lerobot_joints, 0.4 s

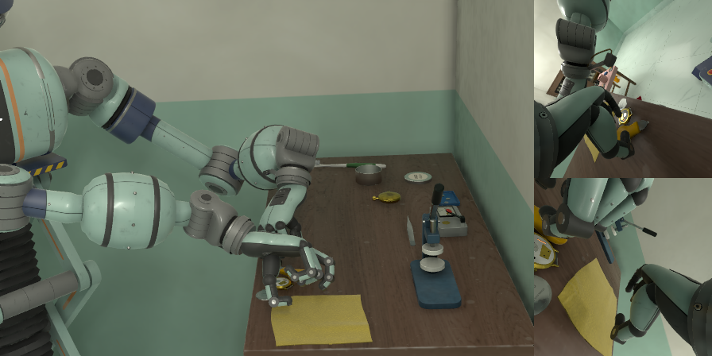R joints 82 -15 -102 49 -158 40 -136, 708 219 44, 65 -12 -75, 53 78 33, 29, tips 16 17 107, 16 78 108, 6 43 74, -10 40 66. L joints 31 41 -9 97 75 -86 -63, 564 310 26, 30 3 -95, -23 97 -4, 18, tips 17 -24 107, 17 -70 108, 7 -44 74, -10 -40 66. Torso joints 302. Camera 1538 -554 680, -71 61 -35, 66 75 -6
{"right_j1.pos": 82.1, "right_j2.pos": -14.8, "right_j3.pos": -102.3, "right_j4.pos": 49.1, "right_j5.pos": -158.5, "right_j6.pos": 40.2, "right_j7.pos": -136.1, "right_grip.pos": 30, "right_thumb_x.pos": 16.3, "right_thumb_y.pos": 16.9, "right_thumb_z.pos": 107.0, "right_index_x.pos": 16.2, "right_index_y.pos": 77.7, "right_index_z.pos": 107.8, "right_middle_x.pos": 6.2, "right_middle_y.pos": 43.4, "right_middle_z.pos": 74.1, "right_ring_x.pos": -9.8, "right_ring_y.pos": 40.2, "right_ring_z.pos": 66.0, "left_j1.pos": 30.7, "left_j2.pos": 41.2, "left_j3.pos": -9.1, "left_j4.pos": 97.1, "left_j5.pos": 74.7, "left_j6.pos": -85.6, "left_j7.pos": -63.1, "left_grip.pos": 18, "left_thumb_x.pos": 17.4, "left_thumb_y.pos": -24.2, "left_thumb_z.pos": 106.8, "left_index_x.pos": 17.5, "left_index_y.pos": -69.7, "left_index_z.pos": 107.8, "left_middle_x.pos": 6.6, "left_middle_y.pos": -43.9, "left_middle_z.pos": 73.7, "left_ring_x.pos": -9.8, "left_ring_y.pos": -40.3, "left_ring_z.pos": 66.0, "t1.pos": 302.0}

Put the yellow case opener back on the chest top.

{"right_j1.pos": 82.2, "right_j2.pos": -14.8, "right_j3.pos": -102.4, "right_j4.pos": 49.1, "right_j5.pos": -158.4, "right_j6.pos": 40.2, "right_j7.pos": -136.2, "right_grip.pos": 30, "right_thumb_x.pos": 16.4, "right_thumb_y.pos": 16.8, "right_thumb_z.pos": 107.0, "right_index_x.pos": 16.2, "right_index_y.pos": 77.6, "right_index_z.pos": 107.8, "right_middle_x.pos": 6.2, "right_middle_y.pos": 43.6, "right_middle_z.pos": 74.0, "right_ring_x.pos": -9.9, "right_ring_y.pos": 40.2, "right_ring_z.pos": 65.5, "left_j1.pos": 35.1, "left_j2.pos": 41.3, "left_j3.pos": -12.2, "left_j4.pos": 91.9, "left_j5.pos": 78.6, "left_j6.pos": -90.7, "left_j7.pos": -73.2, "left_grip.pos": 18, "left_thumb_x.pos": 17.4, "left_thumb_y.pos": -24.1, "left_thumb_z.pos": 106.7, "left_index_x.pos": 17.5, "left_index_y.pos": -69.8, "left_index_z.pos": 107.8, "left_middle_x.pos": 6.6, "left_middle_y.pos": -43.9, "left_middle_z.pos": 73.9, "left_ring_x.pos": -9.8, "left_ring_y.pos": -40.3, "left_ring_z.pos": 65.5, "t1.pos": 302.0}
